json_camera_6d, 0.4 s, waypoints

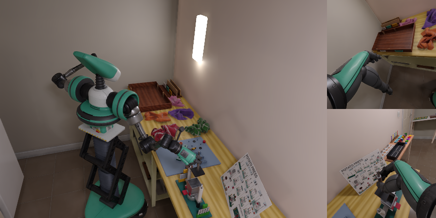R 196 278 1252, 59 37 72, 57 44 -70, 6, tips 15 35 124, 24 54 126, 6 58 125, -10 42 56, -22 42 51. L -501 -287 1970, -4 86 52, -50 43 -75, 96, tips 15 12 123, 21 -106 124, 4 -106 125, -13 -107 122, -28 -104 102. Base. Camera 2044, 4 -85 -52
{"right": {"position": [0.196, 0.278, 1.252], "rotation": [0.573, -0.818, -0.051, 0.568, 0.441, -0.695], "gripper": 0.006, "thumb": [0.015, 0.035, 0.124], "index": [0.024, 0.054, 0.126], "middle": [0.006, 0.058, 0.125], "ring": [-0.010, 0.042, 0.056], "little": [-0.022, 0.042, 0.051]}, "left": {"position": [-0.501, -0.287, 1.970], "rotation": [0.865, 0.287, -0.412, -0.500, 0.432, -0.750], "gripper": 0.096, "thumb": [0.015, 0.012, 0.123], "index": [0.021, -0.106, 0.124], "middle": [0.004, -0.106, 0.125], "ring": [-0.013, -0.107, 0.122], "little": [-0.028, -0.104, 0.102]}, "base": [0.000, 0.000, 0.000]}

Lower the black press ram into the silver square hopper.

{"right": {"position": [0.192, 0.334, 1.283], "rotation": [0.573, -0.818, -0.052, 0.566, 0.441, -0.697], "gripper": 0.000, "thumb": [0.018, 0.055, 0.117], "index": [0.022, 0.045, 0.121], "middle": [0.005, 0.050, 0.121], "ring": [-0.010, 0.043, 0.056], "little": [-0.021, 0.041, 0.052]}, "left": {"position": [-0.500, -0.287, 1.971], "rotation": [0.865, 0.287, -0.411, -0.500, 0.431, -0.751], "gripper": 0.096, "thumb": [0.015, 0.012, 0.123], "index": [0.021, -0.106, 0.124], "middle": [0.004, -0.106, 0.125], "ring": [-0.013, -0.107, 0.122], "little": [-0.028, -0.104, 0.102]}, "base": [0.000, 0.000, 0.000]}
